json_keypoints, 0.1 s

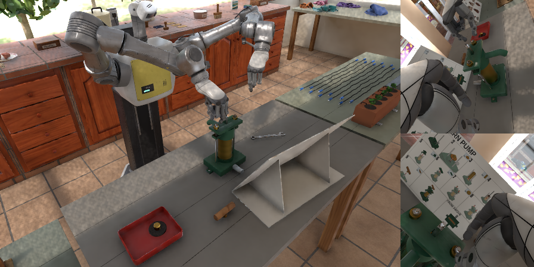R 656 -62 244, 0 -2 -100, 99 15 -1, 11, tips 15 31 134, 17 71 135, 7 47 80, -11 44 71. L 600 203 266, 0 0 -100, -49 87 0, 12, tips 15 -31 134, 16 -70 135, 7 -47 80, -11 -43 71. Base. Camera 1269 -652 765, -63 53 -57, 65 76 -3
{"right": {"points": [656.3, -58.8, 364.0, 640.5, -64.1, 244.1, 671.3, -59.2, 243.9], "thumb": [15.4, 31.1, 134.1], "index": [16.6, 70.5, 135.3], "middle": [6.7, 46.5, 80.3], "ring": [-10.7, 43.8, 70.9]}, "left": {"points": [599.7, 202.9, 386.1, 591.9, 216.8, 266.1, 607.5, 189.0, 266.1], "thumb": [15.3, -30.8, 134.1], "index": [16.3, -70.5, 135.5], "middle": [6.8, -47.2, 79.7], "ring": [-10.7, -43.3, 71.1]}, "base": [0.0, 0.0, 0.000]}

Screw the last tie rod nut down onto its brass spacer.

{"right": {"points": [657.2, -62.4, 353.1, 641.5, -68.1, 233.3, 671.2, -58.2, 233.0], "thumb": [15.2, 31.2, 134.2], "index": [16.2, 70.7, 135.3], "middle": [6.6, 46.7, 80.6], "ring": [-10.7, 43.7, 70.6]}, "left": {"points": [599.9, 202.8, 385.9, 592.0, 216.7, 265.9, 607.6, 189.0, 265.9], "thumb": [15.4, -30.7, 134.1], "index": [16.0, -69.8, 135.4], "middle": [6.9, -47.5, 79.1], "ring": [-10.3, -43.0, 70.9]}}
